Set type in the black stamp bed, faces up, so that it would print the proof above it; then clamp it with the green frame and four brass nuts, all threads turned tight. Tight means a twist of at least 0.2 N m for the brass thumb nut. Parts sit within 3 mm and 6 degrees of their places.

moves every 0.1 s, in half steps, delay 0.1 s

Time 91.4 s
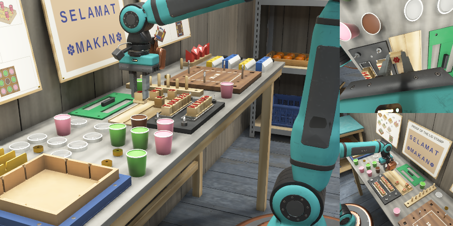C518 R478595573499600500410500543027

R614492481
R614494481
R611496482
R596502485
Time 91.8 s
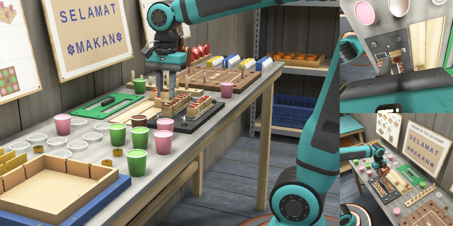C518 R498594570499600500410500543027

R575506489
R543514492
R521516496
R505514498
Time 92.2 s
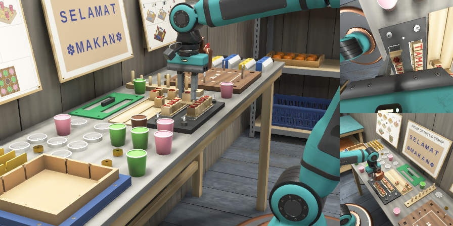C518 R510596568500600500410500543027

hold
hold
hold
R503520499
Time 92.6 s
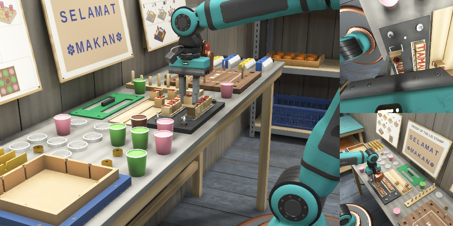C518 R510597568500600500410500543027

R503540499
R503550499
R501544498502500501500
R501532498
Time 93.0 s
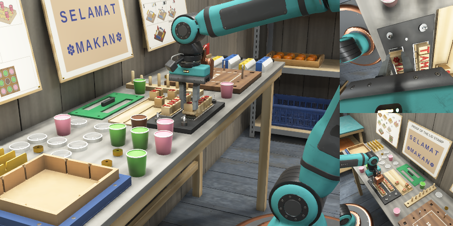C518 R510604568500600500410500543027

R501520498502500501512
R502510501
hold
hold
